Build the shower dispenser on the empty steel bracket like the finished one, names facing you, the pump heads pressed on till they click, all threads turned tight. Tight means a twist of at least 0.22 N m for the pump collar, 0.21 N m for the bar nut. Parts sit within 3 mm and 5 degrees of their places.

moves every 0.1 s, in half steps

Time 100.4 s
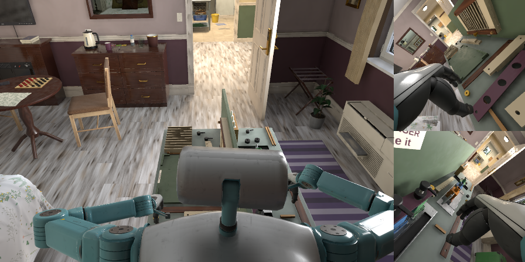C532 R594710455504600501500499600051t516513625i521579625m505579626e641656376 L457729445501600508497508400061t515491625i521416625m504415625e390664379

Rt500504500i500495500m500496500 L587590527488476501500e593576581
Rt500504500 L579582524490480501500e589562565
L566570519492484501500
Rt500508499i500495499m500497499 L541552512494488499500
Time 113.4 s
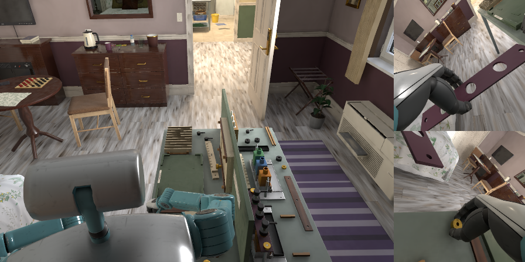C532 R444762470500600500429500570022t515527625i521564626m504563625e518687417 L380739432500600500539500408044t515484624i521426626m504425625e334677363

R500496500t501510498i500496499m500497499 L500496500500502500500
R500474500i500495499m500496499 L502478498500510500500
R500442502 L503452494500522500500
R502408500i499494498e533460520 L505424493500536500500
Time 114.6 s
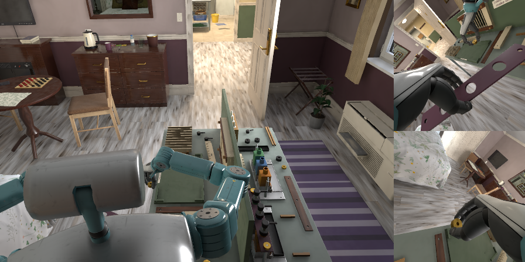C532 R444704470500600501429499570020t515528625i521564625m504562625e529663426 L384689428500600500460500408044t516484624i521426626m504425625e321649356

R502374500e497436518 L503432494500532500500
R509376497 L503456496498520500500
R520380489 L502474498498512500500t500489499
R551402476500504500500 L502486498500508500500
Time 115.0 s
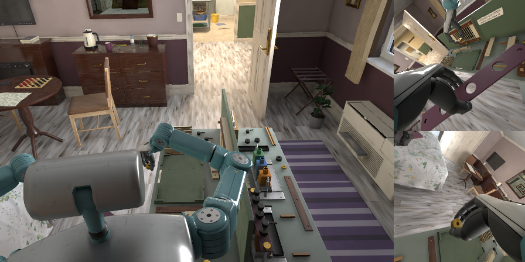C532 R446678469500600501429499570020t515528625i521564625m504562625e530650428 L385679427500600500445500416044t516484624i521426626m504425625e321645357

R582428462500508500500 L500492498
R604462453498510500500
R611486448498510500500 L502498500
R615500447498510500500
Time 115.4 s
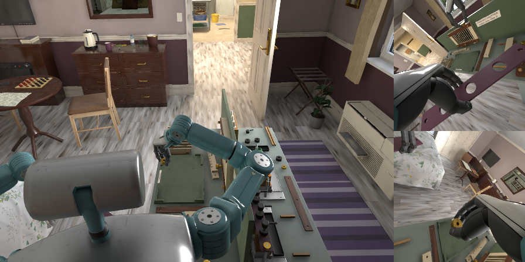C532 R466668459500600501434499575020t515528625i521564625m504562625e547646420 L385678427500600500444500417044t515484624i521426626m504425625e321644357

R615502445498508500500
R617504446498508500500
R617502446498510500500
R615502445498510500500
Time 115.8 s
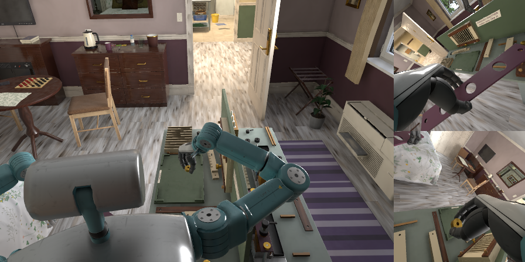C532 R491668448499600501439499579020t515528625i521564625m504562625e568643399 L385678427500600500444500417044t515484624i521426626m504425625e321644357

R615502445498510498500
R615502447500510498500 Lt499490499
R615500447500510500500e531462345
R615500445498510500500e514474350
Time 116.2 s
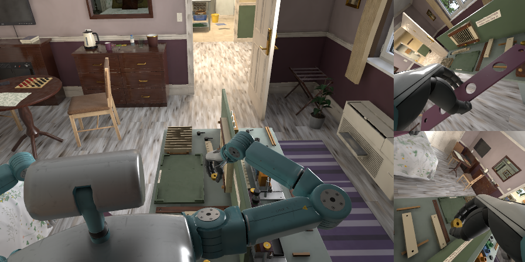C532 R515668436500600501445499583020t515528625i521564625m504562625e580634367 L385678427500600500444500417044t515484624i521426626m504425625e321644357

R615500447498510500500e500488360
R615500447498510500500e488494372
R615500447500510500500e479506387
R615504447500510498500e476516404
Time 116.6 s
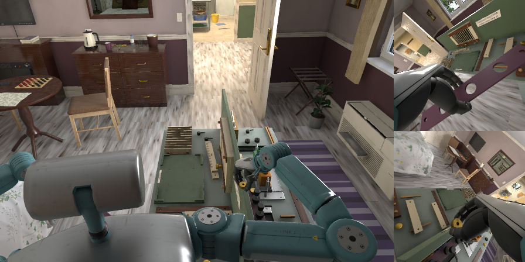C532 R539668425499600501451499587020t515528625i521564625m504562625e578633338 L385678427500600500444500417044t514484624i521426626m504425625e321644357

R613516449498510498500
R597546456498508500500 Lt502489499i500506499m499502500
R577578465498506500500
R546604480
